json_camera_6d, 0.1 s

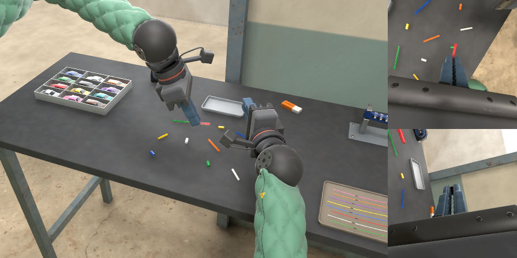R 124 -55 862, -18 -61 77, 1 -78 -62, 6. L 1 -23 872, 38 74 55, -7 62 -78, 3. Camera 662, 0 -78 -62
{"right": {"position": [0.124, -0.055, 0.862], "rotation": [-0.985, 0.104, -0.141, 0.007, -0.782, -0.623], "gripper": 0.006}, "left": {"position": [0.001, -0.023, 0.872], "rotation": [0.921, -0.262, -0.289, -0.068, 0.621, -0.781], "gripper": 0.003}}

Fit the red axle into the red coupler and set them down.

{"right": {"position": [0.124, -0.055, 0.863], "rotation": [-0.985, 0.104, -0.141, 0.007, -0.782, -0.623], "gripper": 0.000}, "left": {"position": [0.032, -0.063, 0.872], "rotation": [0.903, -0.183, -0.389, -0.207, 0.608, -0.767], "gripper": 0.000}}
